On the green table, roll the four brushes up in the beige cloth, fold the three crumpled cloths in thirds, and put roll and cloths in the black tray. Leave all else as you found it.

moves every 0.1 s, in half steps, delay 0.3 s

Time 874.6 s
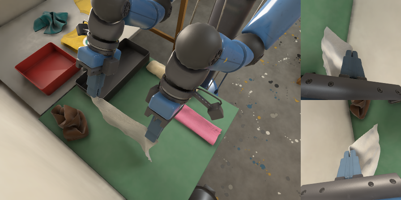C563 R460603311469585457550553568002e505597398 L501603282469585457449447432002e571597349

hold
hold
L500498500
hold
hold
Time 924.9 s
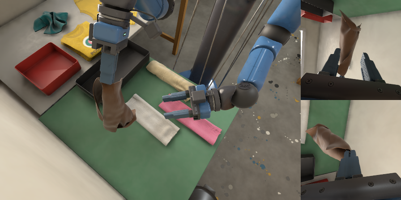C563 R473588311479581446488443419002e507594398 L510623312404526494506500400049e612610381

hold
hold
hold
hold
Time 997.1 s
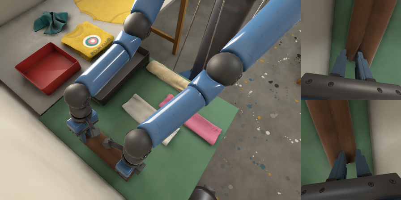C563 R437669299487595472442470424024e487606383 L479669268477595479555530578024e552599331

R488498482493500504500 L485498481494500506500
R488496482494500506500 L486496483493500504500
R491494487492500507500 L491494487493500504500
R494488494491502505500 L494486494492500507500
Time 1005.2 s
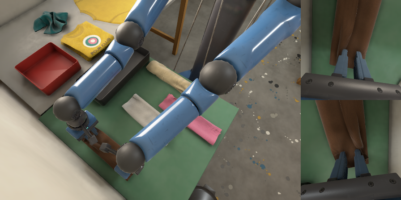C563 R441674302503600494441498420022e480608373 L481674275488599505558503581023e546598323

hold
hold
R501506502500500500504 L500506500500500500504
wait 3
L501506502
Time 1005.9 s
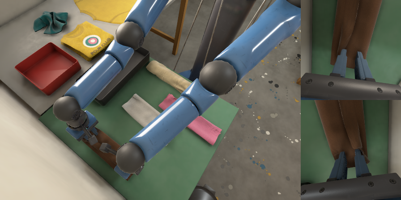C563 R441674302503600494441497420022e480608373 L480674275488599505558503581023e546599323

hold
R501506502500500500505 L501506502502500499505
hold
R502506504502500499504 L501508502500500500504
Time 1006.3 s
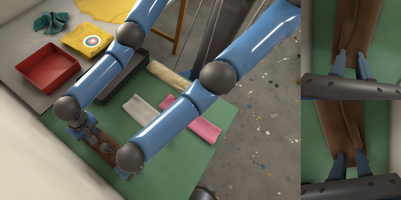C563 R441674302503600494441497420026e481608373 L480674275488599505559503581027e546599323

hold
R501506502500500500505 L503506501500500500505
R501506502
R501506502499500498504 L501506502500500500504
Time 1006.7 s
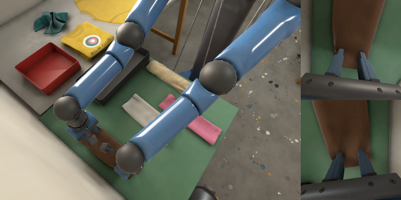C563 R441674303503600495441498420034e481609373 L481674275488599506559503581035e546598323

L501508502
R502508504500500500505 L501508502500500500504
L501506502
R502506504500500500504 L503506501500500500505
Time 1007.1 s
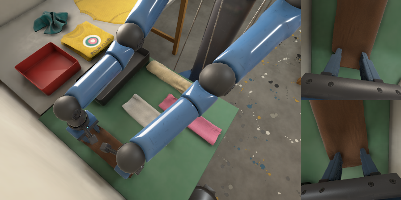C563 R441674303504600494441497420043e481610374 L481674275488599506559503581043e547602324

hold
R501506502500500500505 L501508502500500500504
hold
R503508501 L501506502
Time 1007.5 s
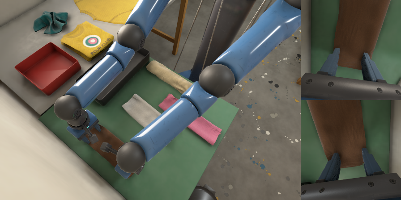C563 R441674303503600494441497419051e481611374 L481674275488599506559503581052e547604324

hold
R501506502
hold
hold
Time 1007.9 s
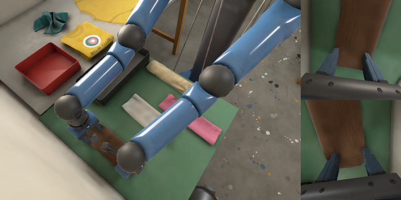C563 R441674303503600494441497419056e481612374 L481674276488599506559503581056e547604325

hold
R500496500 L500496500
R501486502498498501500 L503486501498502501500
R502478504496496502500 L503480501495504503500
R502474504496494502500 L504478503494506501500
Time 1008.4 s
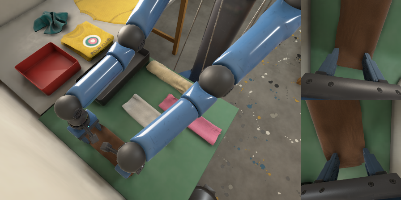C563 R441674303503600495441497419056e481612374 L481674276488599506559502581056e547605325

R503480505496492502500 L505480504496508500500
R501486506499490503497 L505486504497512499500
R501492506499484503500 L505490502497516499500
R500492504499478503500 L504490500496520500497
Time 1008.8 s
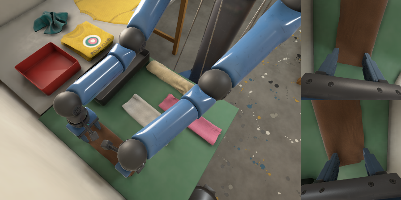C563 R442670304502600493443495418057e482616376 L482670276487599503561505579056e549612327

R499492507499476503500 L507494501496526500500
R500490509499472503500 L507494501496528500500
R500492509499468503500 L507492501496530500500
R499494507499466503496 L507492501496534500496
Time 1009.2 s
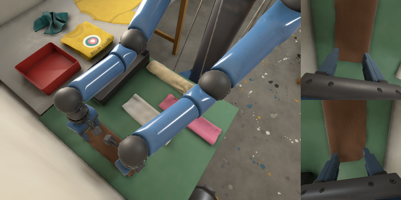C563 R442668305501600492456493411055e483619378 L483667276488599502572508569056e550615328

R499494507499466503500 L506494499493534499500
R499494507500466504500 L507496501493534499500
R499496507500466504500 L507496501495534498500
R499496507499466503496 L506496499495534498497
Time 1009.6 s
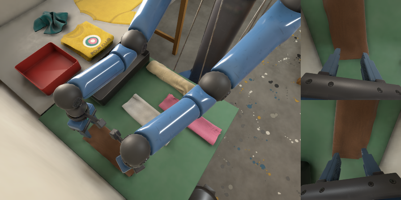C563 R442666307501600491479492403050e483621379 L484666276488599501586510549049e551617328

R498498505499468503500 L504498500496532500500
R497500504502468504500 L504500500497532499500
R499500503502468504500 L504500498496532497500
R499500503499468503500 L504500498496532497500
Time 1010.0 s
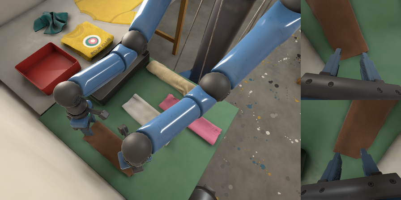C563 R441665308501600491502491400046e483622379 L485665276489599499595511528046e551618328

R499502503499468503500 L504502500496532497500
R497502504501466502497 L504502498495534498497
R497502504502466504500 L504502498495534498500
R496502502502466504500 L504502498496534497500
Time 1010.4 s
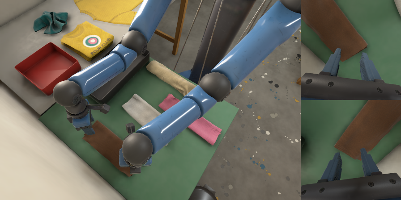C563 R441665309500600492527492404046e483623380 L486665276490599500599510503046e552618328

R498504501501466502500 L504504498496534497496
R498504501499466503500 L504504498496534497500
R499504503499468503500 L504504500496532497500
R499504503501470502500 L502504499496530497500
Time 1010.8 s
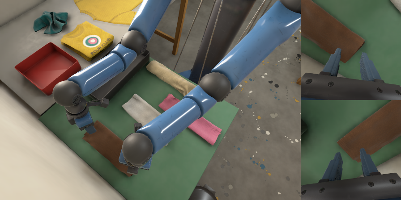C563 R440666309500600493551494414043e483622380 L487666275491600499597508477043e552618328

R499504503501474502500 L502504499499526498500
R498504501501478502497 L502502499499522498500
R498502501501484502500 L502502499499516498500
R500500500501488502500 L500502500499512498500
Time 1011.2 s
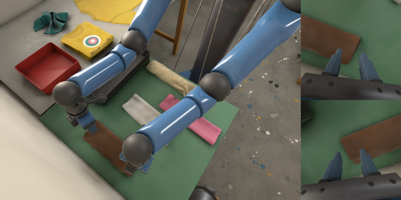C563 R440667310501600493571495430043e483622380 L488667275493600498588506453042e552618328

R501500502
R501500502500498500500 L501500502498502501500
hold
L500500500500500500500
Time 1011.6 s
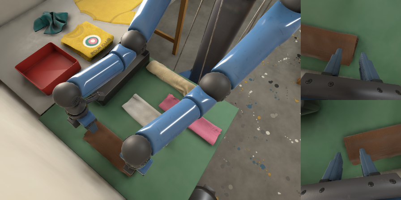C563 R440668310500600494580496440040e483622380 L488668274494600499581504441042e551617328

L500498500
hold
hold
R500504500 L500506500
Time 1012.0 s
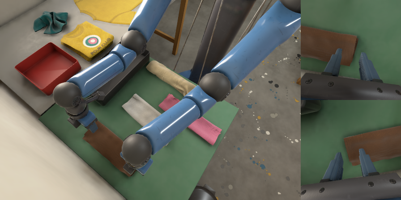C563 R440668310500600494580496441040e483622380 L488668275494600498581504441042e551618328

R500510500 L500512500
R501516502 L501516502
R499520503 L501518502
R499516503 L501516502
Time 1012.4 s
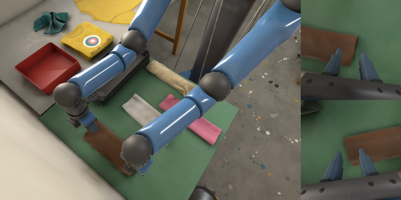C563 R440669310500600494580496441040e483622380 L488669275494600498581504441042e551618328

R498510501 L500512500
R500506500
hold
L501500502
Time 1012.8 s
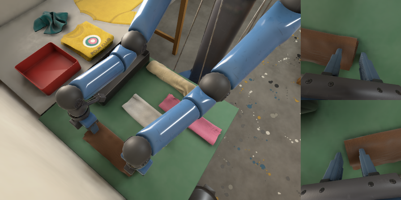C563 R439673310500600494580496441040e483623380 L488673275494600498581504441042e552618329

hold
hold
R500502500 L500500500
R500504500 L500504500
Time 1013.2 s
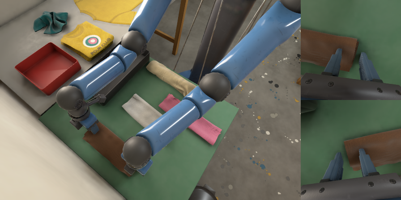C563 R440673310500600494580496441040e483623380 L488673275494600498581504441042e552619329

R500504500 L500506500
R500504500497500499496 L500506500500500500496
R502506499
R504506498500500500500 L496500502
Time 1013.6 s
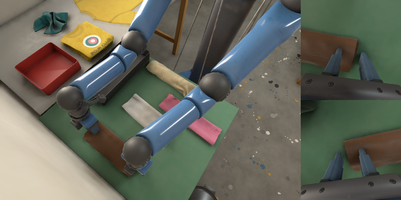C563 R439674310500600494580496441040e483623380 L488674275494600498581504441042e552619329

R505504497 L496498505
R505502497500500500496 L496498505500500500496
L496500502
R504502498500500500496 L496500502500500500496
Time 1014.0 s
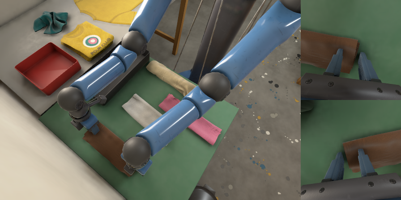C563 R440675310501600493580495441035e483624381 L487675275494600498581504441038e551618329

R505502497 L496500502
R505502497501500502496 L496502502501500502496
R505504497 L497504504
R504504498500500500496 L497506504500500500496
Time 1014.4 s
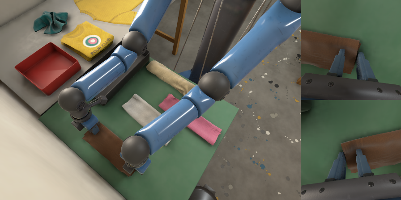C563 R441675309501600493580495441027e483624380 L487675276494600498581504441030e551618329

R504506498 L495506503
R503506496500500500496 L495508503500500500496
R504506495 L495508503
R503508496502500499496 L495508503500500500496
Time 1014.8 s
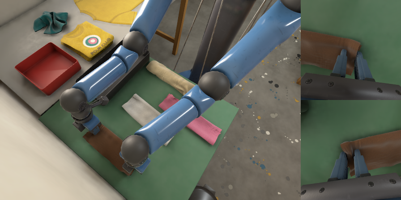C563 R442675309500600493580495441020e484624380 L486675276493600498581505441022e551618329

R504508498 L496508505
R504508498500500500497 L496508505502500499496
hold
R502508499500500500497 L498508501500500500497
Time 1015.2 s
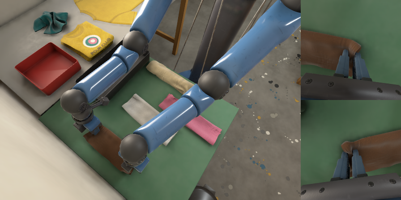C563 R443675308501600493581495441013e484623379 L485675277493600498581505441015e550617329

hold
hold
hold
R500500500 L500502500
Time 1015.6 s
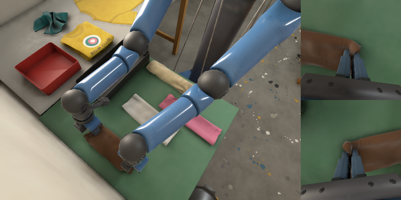C563 R443675308500600493581495441010e484623379 L485675277493600498580505441011e550617329

R502492499501502497500 L501492502503500501500
R503482501498502496500 L499482503
R502474504 L501474502501500502500
R505472509498500496500 L504472507502500504500
R508472511496500497500 L509472513502500504500
R513474516496500497500 L513472516500500504500
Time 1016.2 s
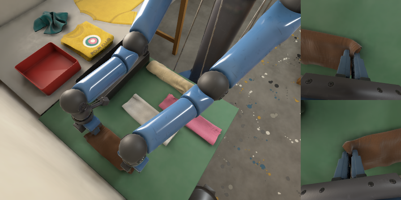C563 R443673307502600492580494441010e484623380 L485673277493600500580506441011e550617329

R515476519 L515474519500500504500
R512478518497500499500 L512480518
R513484516 L510484515501498502500
R507490510 L505492509
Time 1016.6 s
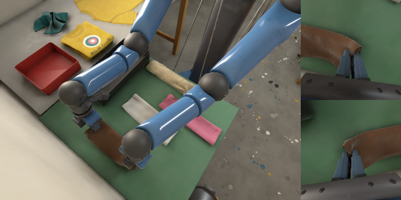C563 R445666310504599490580491441010e485628382 L487666280489599500580509441011e553624331

L502498504
hold
hold
hold
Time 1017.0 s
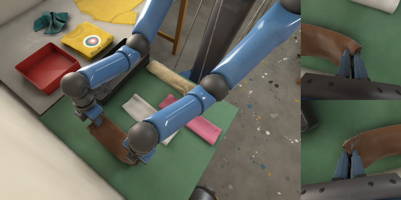C563 R447664313504599489580490441010e486630384 L488663283488599500581510442011e554626333

L500498500
R500496500 L500496500
R500490500e500490500 L500488500e500490500
R500478500e500478500 L502478499e500478500
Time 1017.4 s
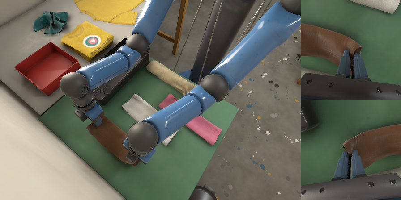C563 R447664313504599489580490441010e486630384 L488664283488599501581510442011e554626333

R500466500e500468500 L502466499e500466500
R501456502e500462500 L501456502e500460500
R501448502e499458498 L501448502e499456498
R501450502e499458498 L501450502e499458498
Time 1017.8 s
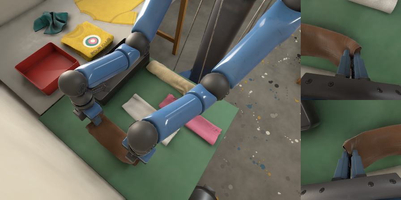C563 R447660313504599489580490441010e486627384 L488660283488599501581510442011e554624332

R500458500e500460500 L500456500e500460500
R500464500e500462500 L500462500e500460500
R500462500e500460500 L500462500e500460500
R500460500e500460500 L500460500e500460500
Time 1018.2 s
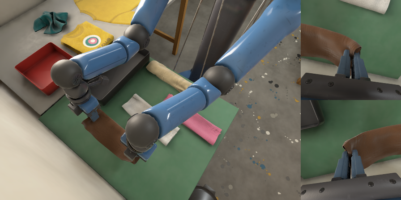C563 R447649313504599489580490441010e486618383 L488649283488599501581510442011e554615332

R501462502e500462500 L500462500e500460500
R501460502e501462502 L500460500e500460500
R500458500e500460500 L501458502e500460500
R500458500e500460500 L501458502e500460500
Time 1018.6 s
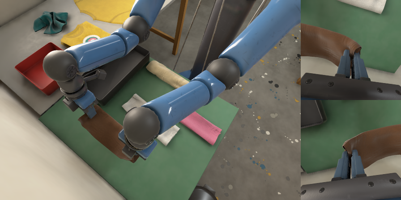C563 R447641313504599489580490441010e485609383 L488641283488599501581510442011e554606332

R500460500e500460500 L500460500e500460500
R500462500e501462502 L500462500e500460500
R500462500e501462502 L500462500e500462500
R501460502e500462500 L501460502e500462500
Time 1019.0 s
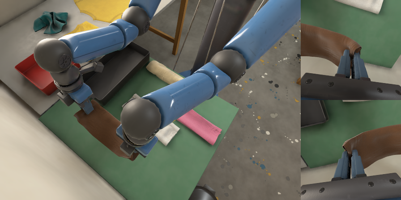C563 R447632313504599489580490441010e486601383 L488632283488599501581510442011e554597332

R503460501e500462500 L501460502e500462500
R502462499e501462502 L500462500e500462500
R500470500e501464502 L500470500e503464501
R500482500e500474504 L502480499e503472501
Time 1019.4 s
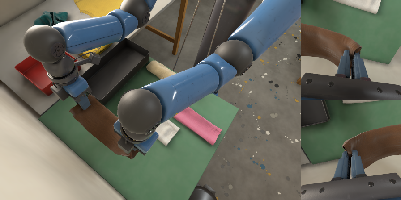C563 R447623313504599489580490441010e486592383 L488623283488599501581510442011e554588332

R501494502
hold
hold
hold
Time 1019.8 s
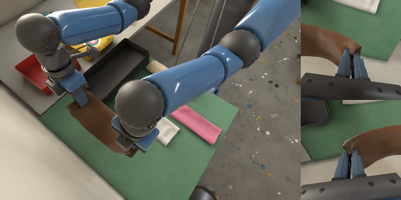C563 R447618313504599489580490441010e486584384 L488618283488599501581510442011e554581332

R500496500
R502498504 L501500502500502500500
R507508510496504500500 L505510504500506500500
R514522517493508499500 L508522507498508501500
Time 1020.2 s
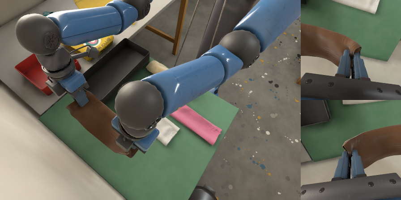C563 R447618313504599489580490441010e486585384 L488618283488599501581510442011e554581332

R520532528491512500500 L509530509498512501500
R525536534489516501500 L510534510497514499500
R532540537489518501500 L514540513497516499500
R535542540489520501500 L515542515497520499500
